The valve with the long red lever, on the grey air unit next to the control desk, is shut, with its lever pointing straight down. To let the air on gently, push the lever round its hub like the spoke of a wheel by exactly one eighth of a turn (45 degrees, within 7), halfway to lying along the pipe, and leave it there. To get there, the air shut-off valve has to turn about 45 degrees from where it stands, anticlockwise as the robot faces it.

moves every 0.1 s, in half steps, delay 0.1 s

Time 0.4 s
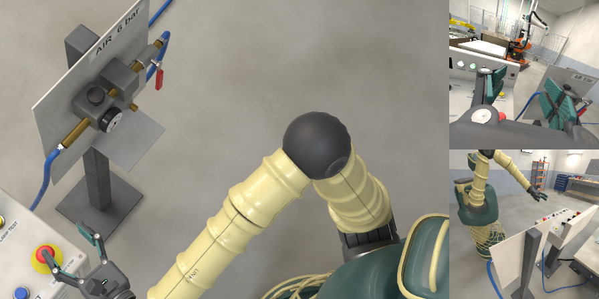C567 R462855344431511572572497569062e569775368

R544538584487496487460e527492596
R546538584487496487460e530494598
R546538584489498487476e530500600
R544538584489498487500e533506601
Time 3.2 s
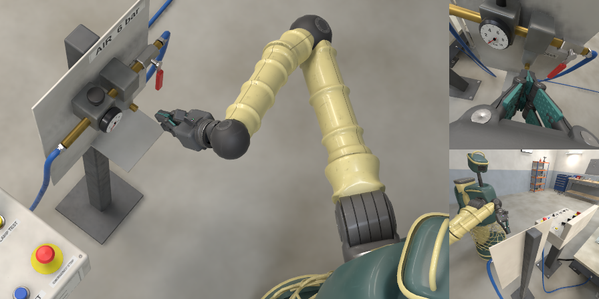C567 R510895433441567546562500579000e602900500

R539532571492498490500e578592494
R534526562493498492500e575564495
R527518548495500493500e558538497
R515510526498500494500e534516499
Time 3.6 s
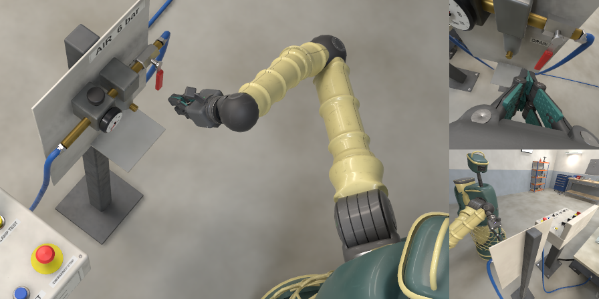C567 R517902448445573541560501580000e617921499

hold
R500500500
hold
hold
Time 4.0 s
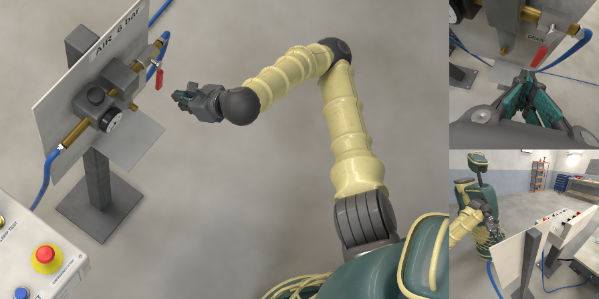C567 R519903450447574541560500580000e621923499

hold
hold
R499498496
hold
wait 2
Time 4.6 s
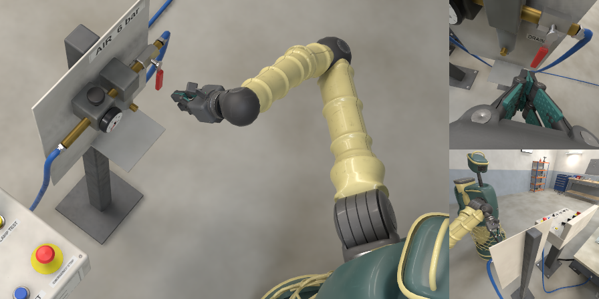C567 R519902450447574541560500580000e621923499

R475524513
R450550526
R439562532
R443560532
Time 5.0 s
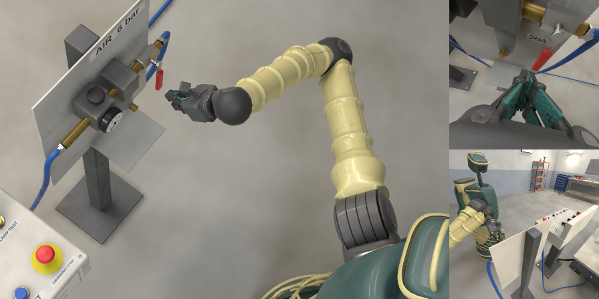C567 R513908453447574541561500580000e622923499

R455556530
R471552531e519524493
R499534540
R525514547
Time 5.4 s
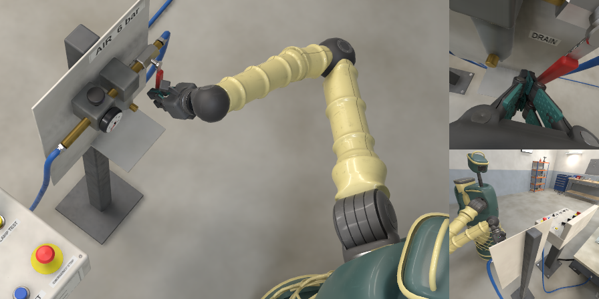C567 R503920460447575541561499579000e625925499

R535504547
R533498546
R530490545
R529484541e525530487
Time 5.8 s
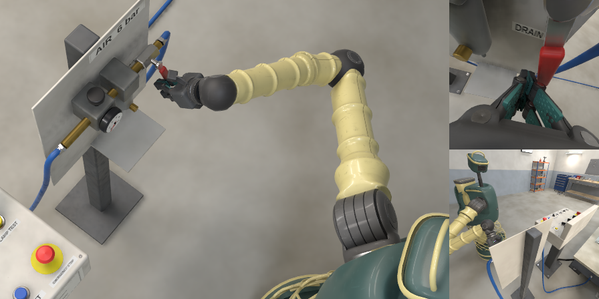C567 R509921469446574540560499580000e634934496

R524484534
R518486528
R511490519
R510492509
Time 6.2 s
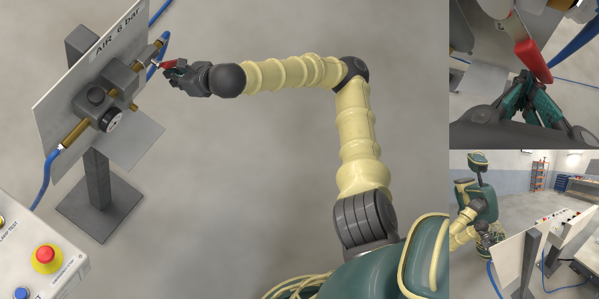C567 R514918475447574541560499580000e638938494

R523490486
R537484466
R530486471e501508497
R510494486
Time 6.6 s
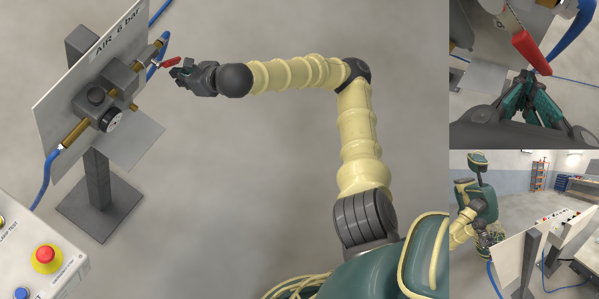C567 R519916473447574541560500580000e640939494

hold
hold
hold
R518472479500500500540e506468511
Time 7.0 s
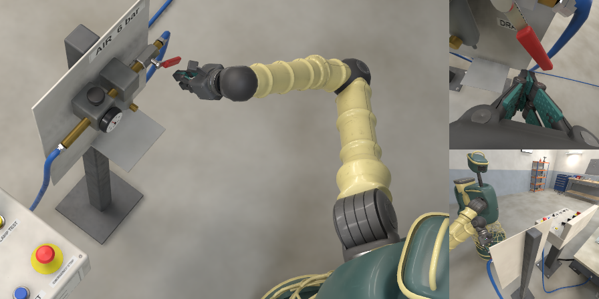C567 R520916472447574541560500580000e640940493

R539446461500500500540e511442519
R549432453500500500540e510428522
R549432451500500500540e512424521
R540440457500500500540e508428518
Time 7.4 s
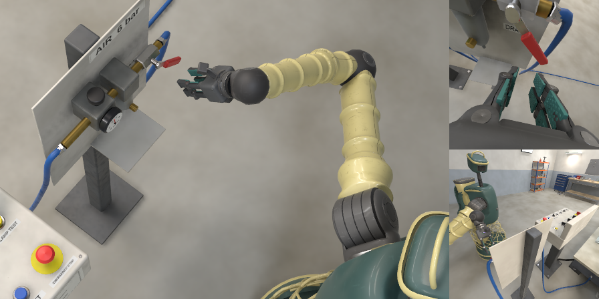C567 R527907465446574541560500580041e642930497

R533454467499500498540e505442513
R518476483499500498535e503466508
hold
hold
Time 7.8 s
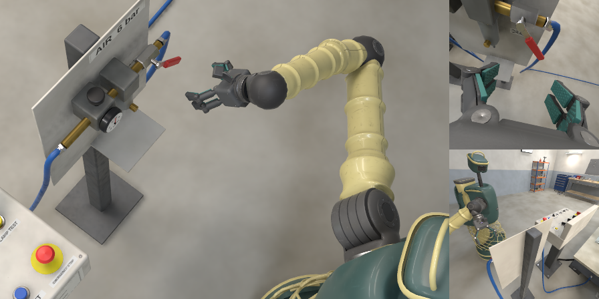C567 R533897458446574540560500580103e643918499

hold
hold
R501498497
hold
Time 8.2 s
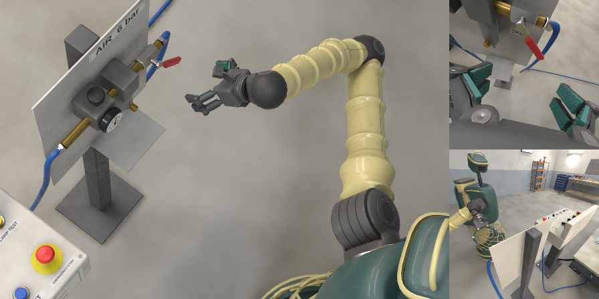C567 R533897458447574540560500580112e643918499

R502498499
R502498499
hold
hold
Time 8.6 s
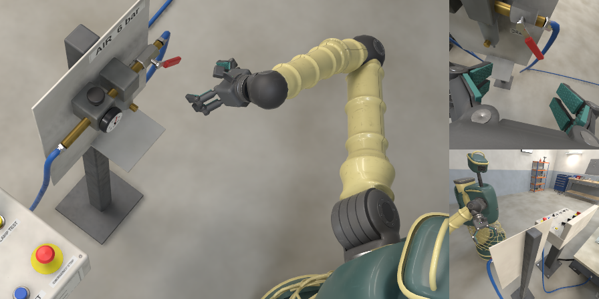C567 R534897458447574540560500580112e643918499

hold
hold
hold
hold
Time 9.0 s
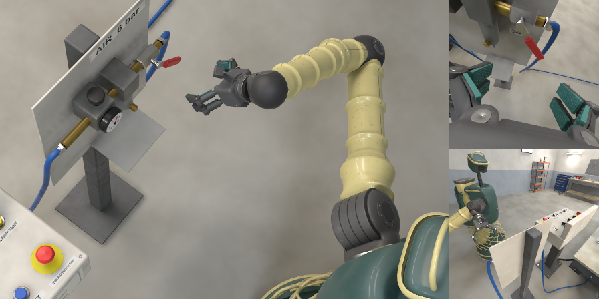C567 R534897458447574540560500580112e643918499

hold
hold
hold
hold
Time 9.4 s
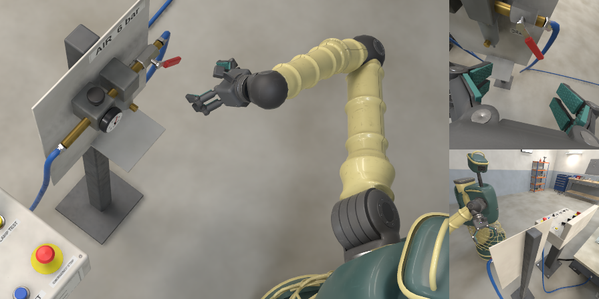C567 R534897458447574540560500580112e643918499

hold
hold
hold
hold
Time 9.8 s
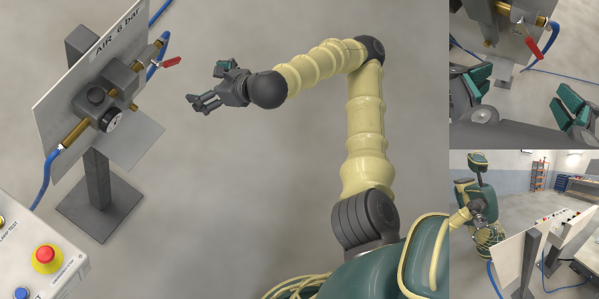C567 R534897458447574540560500580112e643918499

hold
hold
hold
hold
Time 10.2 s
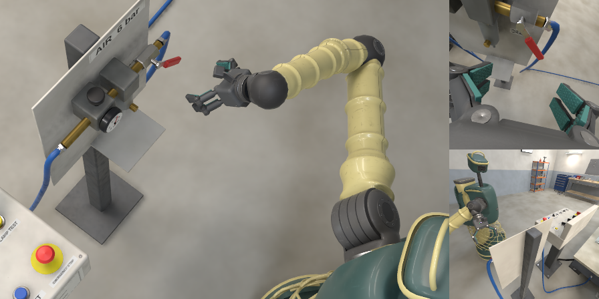C567 R534897458447574540560500580112e643918499

done
